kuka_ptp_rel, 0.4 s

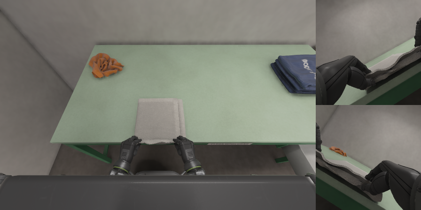R joints 3 49 -85 126 -76 -69 113, 291 -83 837, 61 31 -73, 77 0 64, 2, tips 13 28 105, 19 44 106, 2 42 106, -11 37 102, -23 40 92. L joints 2 50 -84 127 -76 -68 114, 289 87 836, 61 -31 -73, -77 0 -64, 4, tips 13 -28 105, 18 -44 106, 1 -44 106, -11 -36 101, -23 -40 92. Torso joints 754. Base. Head 0 57. Camera 121 0 1411, 54 0 -84, 0 -100 0

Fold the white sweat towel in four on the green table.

R: PTP_REL {A1 3.01, A2 1.82, A3 3.57, A4 8.04, A5 14.04, A6 0.36, A7 -8.41}
R: GRIP(0.0)
L: PTP_REL {A1 3.08, A2 1.75, A3 3.52, A4 8.05, A5 14.26, A6 0.46, A7 -8.67}
L: GRIP(0.0)
L: SET_thumb({thumb_x 0.4, thumb_y -1.1, thumb_z 0.4})
